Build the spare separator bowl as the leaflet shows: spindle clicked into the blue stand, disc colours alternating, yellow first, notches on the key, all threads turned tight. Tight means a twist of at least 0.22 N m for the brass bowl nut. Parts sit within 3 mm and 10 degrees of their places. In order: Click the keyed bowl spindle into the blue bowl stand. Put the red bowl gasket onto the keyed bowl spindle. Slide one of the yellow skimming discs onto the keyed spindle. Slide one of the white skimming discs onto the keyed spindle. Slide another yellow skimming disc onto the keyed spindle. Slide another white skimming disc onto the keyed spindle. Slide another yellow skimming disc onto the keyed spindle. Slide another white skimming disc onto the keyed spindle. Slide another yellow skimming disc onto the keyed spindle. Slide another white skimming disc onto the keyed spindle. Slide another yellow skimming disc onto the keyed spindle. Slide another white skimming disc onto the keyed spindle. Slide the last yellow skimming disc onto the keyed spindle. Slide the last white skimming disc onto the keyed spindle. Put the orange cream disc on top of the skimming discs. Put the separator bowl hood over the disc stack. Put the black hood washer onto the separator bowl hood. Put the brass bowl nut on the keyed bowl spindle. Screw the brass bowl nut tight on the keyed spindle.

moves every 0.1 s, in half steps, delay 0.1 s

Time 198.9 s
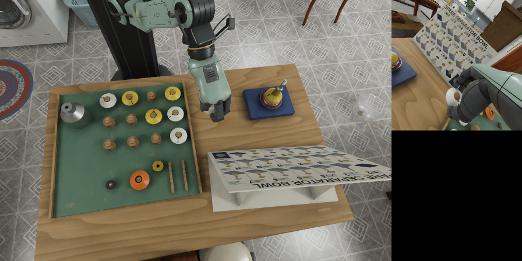C569 R519639324499600500539500408050t520522648i531590649m508591649r487551568e451624404

R596472532502468498500
R596472534502466498500
R596472534500466498500
R596472534500466498500t502514498r499500499
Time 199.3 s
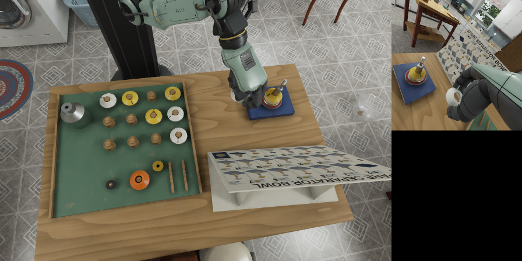C569 R543633332499600500564501423050t520522648i531590649m508591649r487551568e462620399

R596474534500468498500
R596480532500468498500
R592486531500468498500
R583494527500472498500
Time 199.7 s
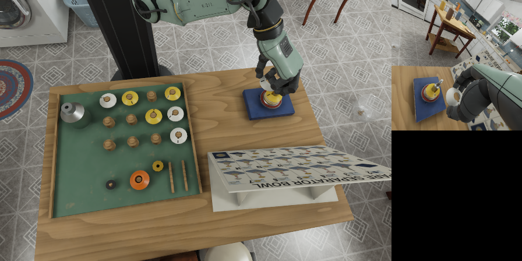C569 R562628339499600500579501439050t520522648i531590649m508591649r486551567e474613396

R565508523500478498500
R546524516501484496500
R525540508501492496500
R510554502
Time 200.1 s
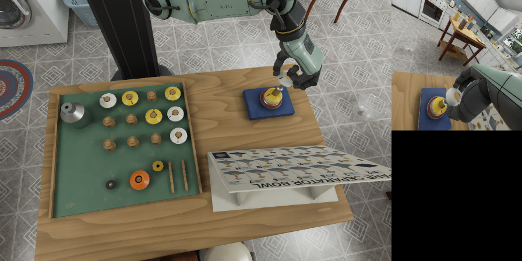C569 R577630344499600500589501454050t520522648i531590649m508591649r486551567e482608394

R500560498
R498554500
R498536500
R498516500
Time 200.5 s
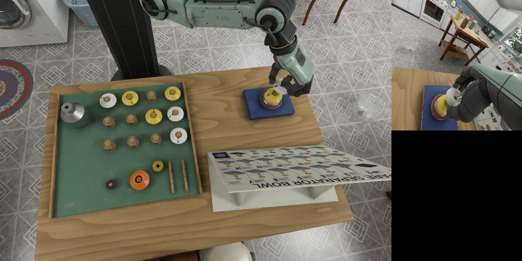C569 R578642344500600500589500455050t520522648i531590649m508591649r486551567e479610396

hold
hold
hold
hold
R498506502500492500500
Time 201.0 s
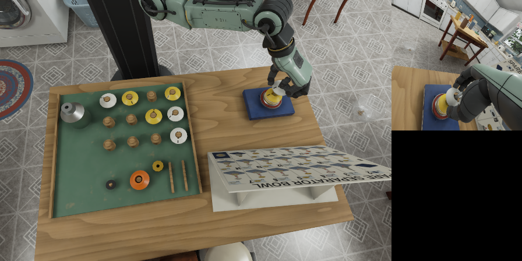C569 R578643344500600500589500454050t520522648i531590649m508591649r486551567e478611396

R498512502500488500500
R498510500500504500500
R498504500500520500500
R500502502500504500500
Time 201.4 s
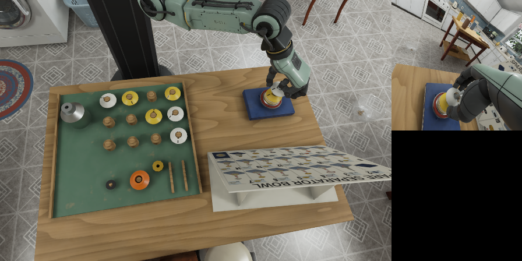C569 R578645344500600500589500454050t520522648i531590649m508591649r486551567e478611397

R500504502500482500500
R500504498500496500500
R500504498500518500500
R500502500500504500500
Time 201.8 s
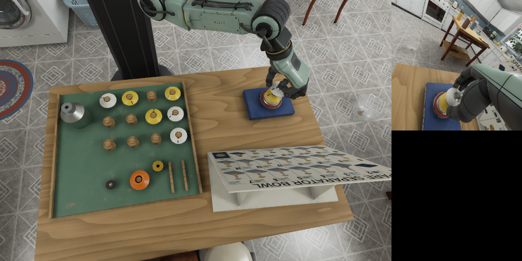C569 R577646344500600500589500454050t521522648i531590649m508591649r486551567e478612397

R500502500500482500500
R500504500500488500500
R500506500500506500500
R500520500
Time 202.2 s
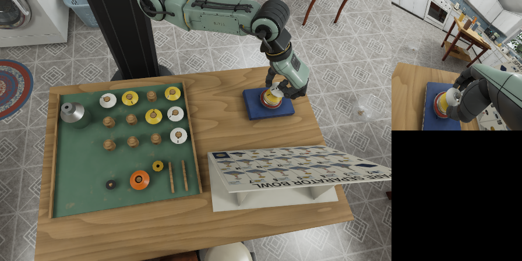C569 R577647344500600500591500458050t521522648i531590649m508591649r486551567e478612396

R500534500500504500500t499515498
R500538500
R500530500
R498516500
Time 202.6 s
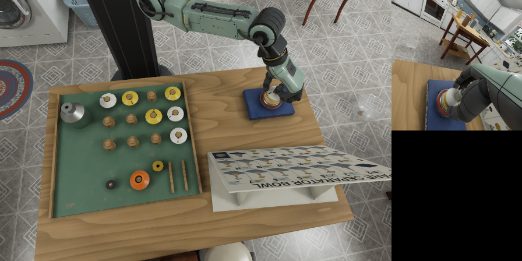C569 R578653345500600500589500455050t520522649i531590649m508591649r486551567e477613398

hold
R500500500
hold
Rt501511499i499495500m500495499
Rt500504500i500498500m500498500
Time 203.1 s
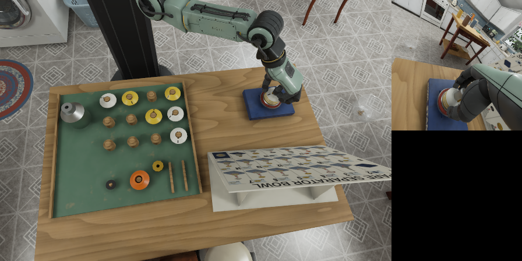C569 R577655345500600500589500455049t519522649i531590649m508591650r486551567e476613398

Rt500499500i500501500m500501500
hold
Ri500501500m500501500
Rt500499500i500501500m500501500
R500494500t500497500i500503500m500503500
R500470500t500492500i500507500m500507500r500499504
R500442500t500493500i500507500r500499506
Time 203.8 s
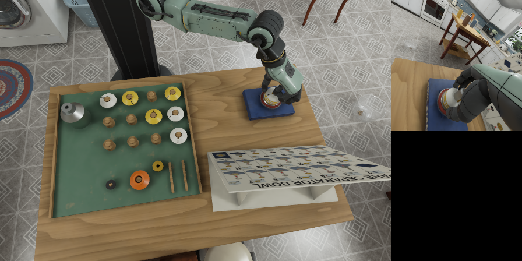C569 R577654345500600500589500455055t519519649i531592650m508593650r486551567e476613398

R500420500t500496500i500504500r501499506
R498412500r501499507
R496420499r500499506
R490436496500502500500r500499505
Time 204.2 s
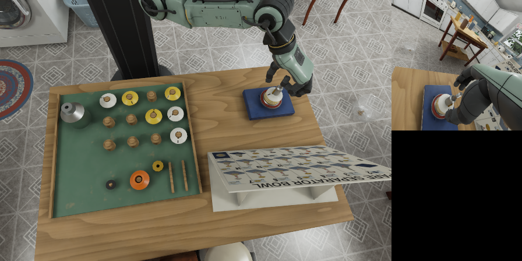C569 R577638345500600500589500455067t519513649i531599650m508599650r487550574e479611396

R473460494500508500500r500499503
R453478490502514502500
R429494489502520502500
R413508484500524500500
